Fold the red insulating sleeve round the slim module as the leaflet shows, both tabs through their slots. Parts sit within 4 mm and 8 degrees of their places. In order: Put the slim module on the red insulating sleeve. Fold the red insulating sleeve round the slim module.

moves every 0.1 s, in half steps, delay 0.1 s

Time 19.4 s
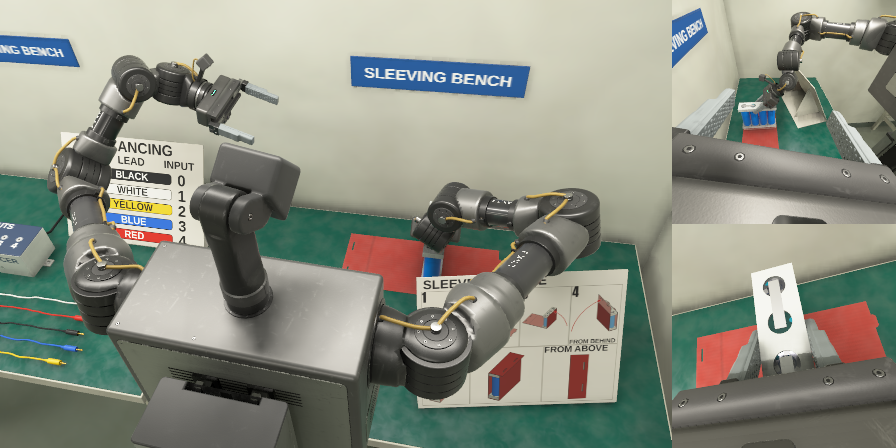C546 R543757496515570570598500478049e587682424 L449671497591524467462517409110e351686475

hold
R497496495
R496504493
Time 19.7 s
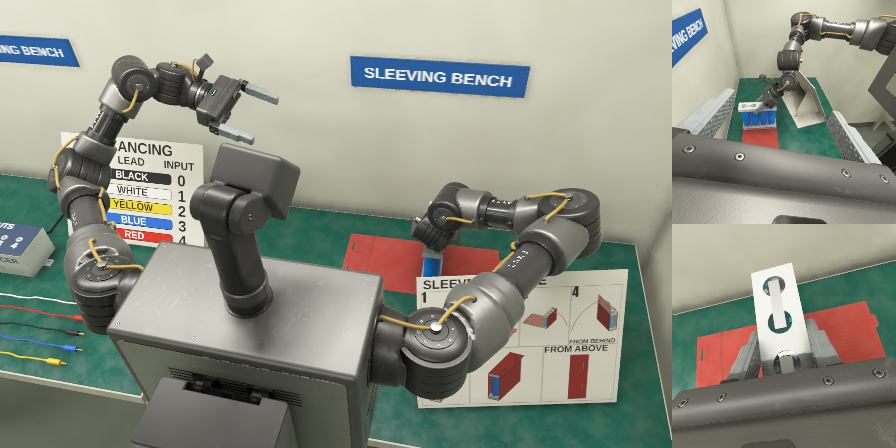C546 R543757496515570570598500478049e587682424 L449671497591524467462517409110e351686475

R497508490
R499502494
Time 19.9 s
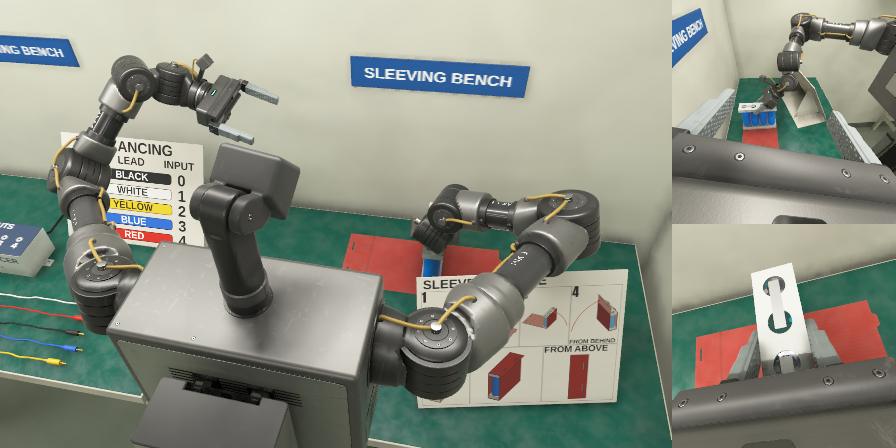C546 R543759496515570570598500478049e587684424 L449671497591524467462517409110e351686475

R499496494
R496500497500500500513
